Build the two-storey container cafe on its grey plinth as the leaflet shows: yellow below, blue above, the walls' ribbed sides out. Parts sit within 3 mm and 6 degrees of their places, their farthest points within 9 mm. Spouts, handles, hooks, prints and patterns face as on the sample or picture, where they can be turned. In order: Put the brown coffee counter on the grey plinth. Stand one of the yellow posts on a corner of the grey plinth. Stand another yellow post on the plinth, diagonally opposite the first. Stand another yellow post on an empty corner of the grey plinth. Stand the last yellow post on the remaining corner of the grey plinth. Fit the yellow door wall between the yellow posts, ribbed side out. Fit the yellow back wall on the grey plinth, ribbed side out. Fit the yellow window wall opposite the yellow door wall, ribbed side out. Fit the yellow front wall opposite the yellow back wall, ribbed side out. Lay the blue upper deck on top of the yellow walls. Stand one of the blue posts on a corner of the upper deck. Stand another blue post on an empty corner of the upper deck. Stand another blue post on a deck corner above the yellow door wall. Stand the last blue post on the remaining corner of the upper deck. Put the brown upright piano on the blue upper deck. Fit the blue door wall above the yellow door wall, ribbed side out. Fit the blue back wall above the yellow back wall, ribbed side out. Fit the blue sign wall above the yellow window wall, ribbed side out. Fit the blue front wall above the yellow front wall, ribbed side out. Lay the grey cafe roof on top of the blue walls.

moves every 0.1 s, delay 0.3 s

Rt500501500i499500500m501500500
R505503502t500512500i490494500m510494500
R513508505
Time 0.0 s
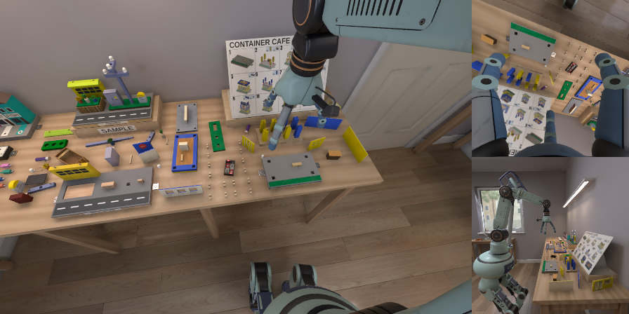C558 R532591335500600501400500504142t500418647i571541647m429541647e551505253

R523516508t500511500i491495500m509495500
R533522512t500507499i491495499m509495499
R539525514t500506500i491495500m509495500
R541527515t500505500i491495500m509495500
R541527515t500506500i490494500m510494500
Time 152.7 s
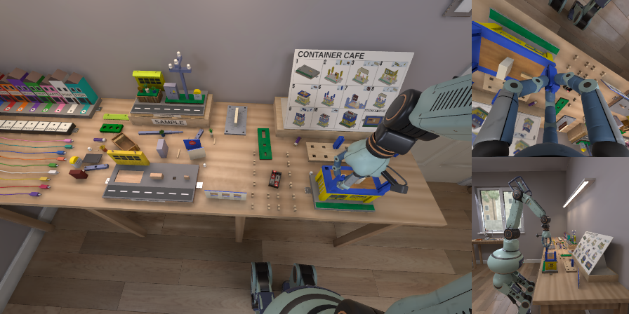C558 R576626314493600500400493506013t500488645i514507646m486508646e557505253

hold
Rm516497493
hold
Rt500504498i480495490m520495490
R500502500t500509495i474493485m525493485
Rt500510495i474492484m526492485
R501505499
R501507499501500499500t500508496i475493486m524493486
R500508500
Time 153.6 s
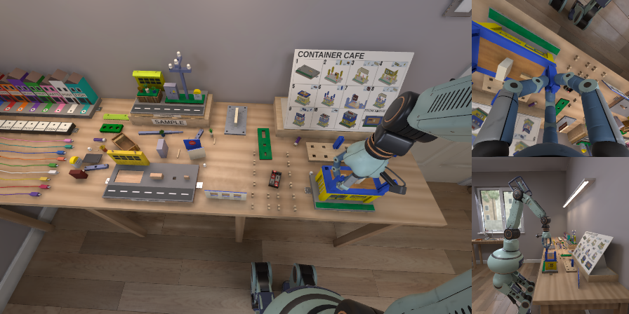C558 R576627314493600501400493506012t500490645i514507646m486508646e557506254

R500508500m525493486
R500508500
R500507500
hold
Rt500504498i475494486m525495486
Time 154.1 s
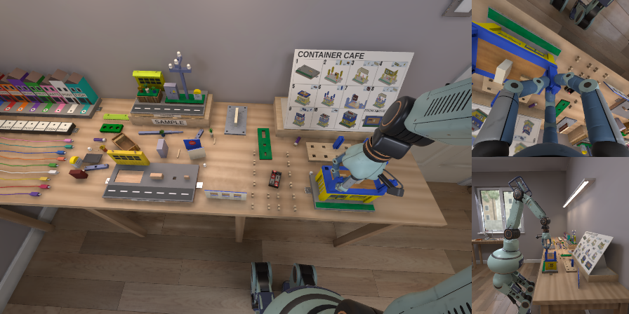C558 R576629314494600501400493505011t500491644i514507646m486508646e557506255

hold
Rt500503499
Rt500502499i480495490m518493490
Rt500501499i493498497m507499497
Rt500499500i501501500m499501500
Rt500497500i503502500m498502500
Rt500495500i504503500m496503500
Rt500489501i506505500m494505500
Rt500489502m494506501
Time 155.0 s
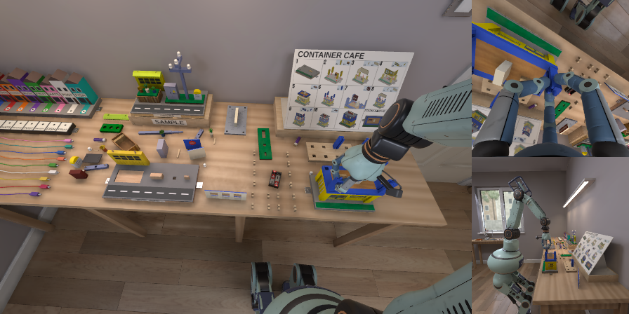C558 R576630314494600502400494505012t500491644i516507646m485507646e558506256

Ri502502501m497503501
Rt500496502
Rt500498501
hold
hold
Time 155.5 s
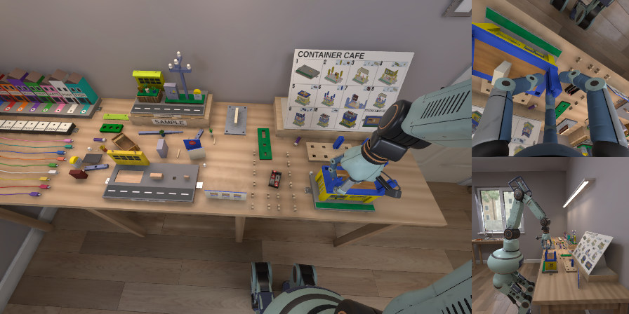C558 R576631314494600501400494505031t500478646i521512647m479512646e558506256

R500489500
R500477502
R503467508
R508465517500500499500
R515483530499500499500
R519505541499500499500
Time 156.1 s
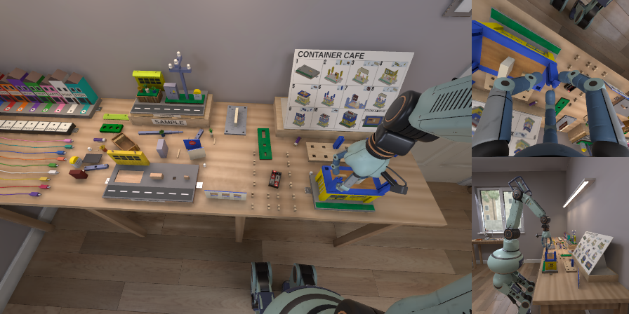C558 R577622315494600502400494506031t500477646i521511647m479512646e556505251

R522518547
R522521547500500498500
R522521546
R521520546501500498500
R522521547
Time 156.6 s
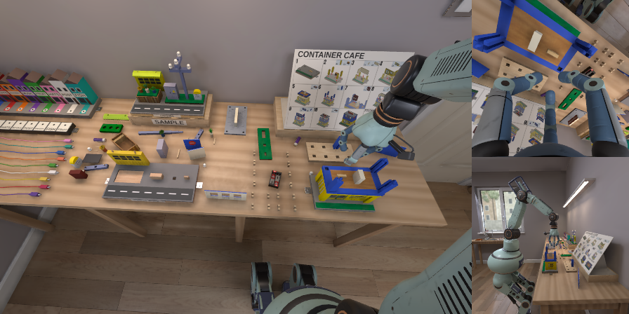C558 R588624338496600500400496506031t500477646i521511647m479512646e563512269

R521521546501500498500
R521522546
R520522542500499498500
R514521529
R507520515501500499500
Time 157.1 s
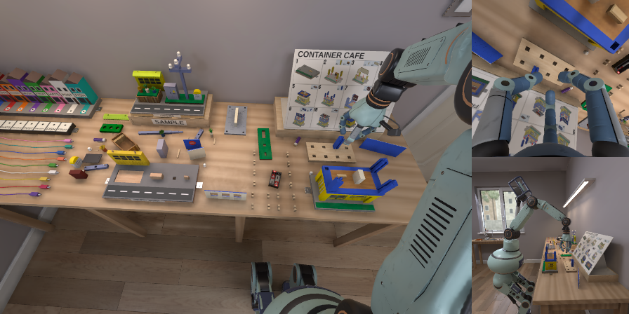C558 R599635363499600499400499505031t500477646i521511647m479512646e571529290

R502512505
hold
R500501500
hold
R500501500
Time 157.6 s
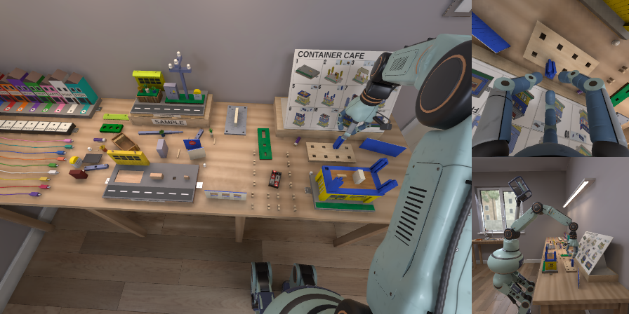C558 R602641369500600500400500505031t500477646i521511647m479512646e575538298

R501505500
R501510500
R501515500
R500517500
R500515500
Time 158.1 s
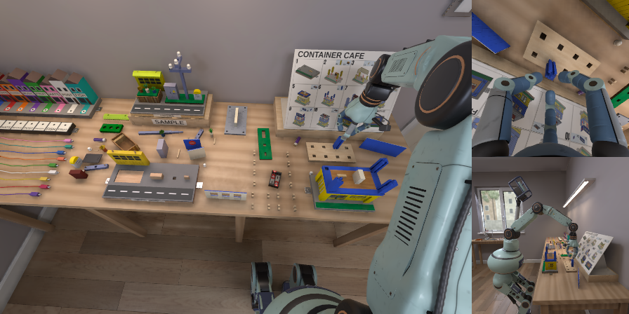C558 R603644369500600500400500505031t500477646i521511647m479512646e575539299

R500512500
R500508500
R500504500
hold
hold
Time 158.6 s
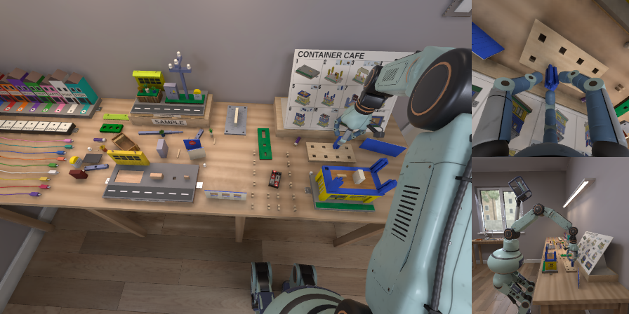C558 R603651369500600500400500505031t500477646i521511647m479512646e576542301

R500500500
hold
Rt500504500i495498500m504498500
hold
Rt500504500i495498500m504498500
Rt500504500i495497500m504498500
Rt500504500i495497500m504498500
Rt500504500i499499499m500499500
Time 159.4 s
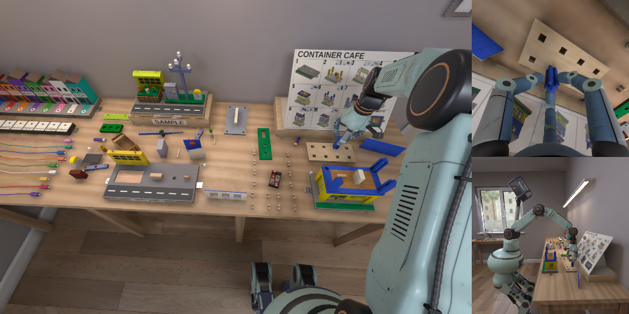C558 R603651369500600500400500505023t500481646i516510647m483510646e576542301

Rt500504500i500500499m500500499
Rt500504500
Rt500505500
Rt500505500
Rt500505500m500501500
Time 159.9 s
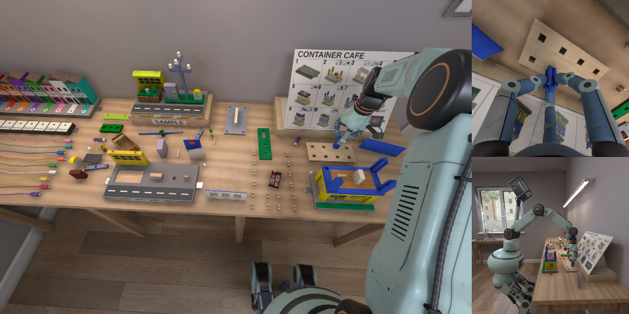C558 R603651369500600500400500505018t500486646i516508647m483509647e576542301

Rt500505500
Rt500505500
Rt500501499i497499499m502499499
Rt500503497i492496496m507496497
Rt500506495i488493494m511493495
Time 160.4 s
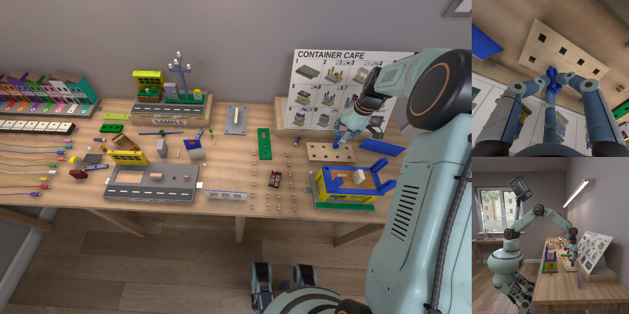C558 R603651369500600500400500505014t500493647i516509647m483510646e576542301

Rt500507496i488493494m512493495
hold
Ri489496495m511496495
hold
Ri488497495
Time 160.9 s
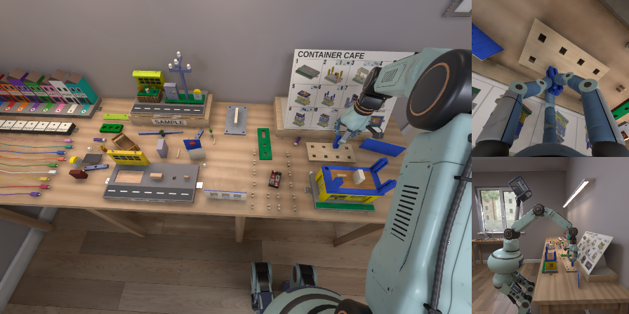C558 R603651369500600500400500505009t500495645i514506646m485507646e576542301

R500499500
R500492500
R500483500i488496494
R500469500m511497495
R499458499
